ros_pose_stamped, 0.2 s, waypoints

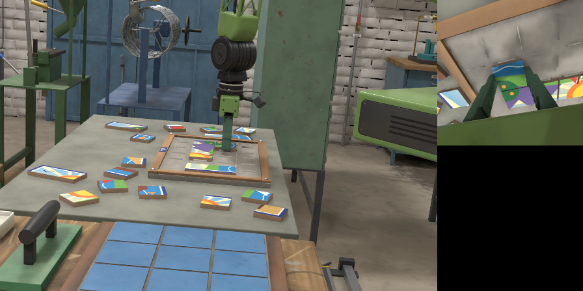R 755 0 7, 0 0 -100, -76 65 0, 54. Base. Camera -442 1034 391, 74 -63 -24, -63 -77 8
pose: {position: {x: 0.7553, y: -0.0003, z: 0.0074}, orientation: {x: -0.416, y: 0.909, z: 0.000, w: 0.000}}
gripper: {position: 0.0539}
base: {forward: 0.0000, left: 0.0000, turn_left: 0.000}

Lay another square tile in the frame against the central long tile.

pose: {position: {x: 0.7558, y: 0.0003, z: 0.0074}, orientation: {x: -0.417, y: 0.909, z: 0.002, w: 0.000}}
gripper: {position: 0.0640}
base: {forward: 0.0003, left: -0.0002, turn_left: 0.000}
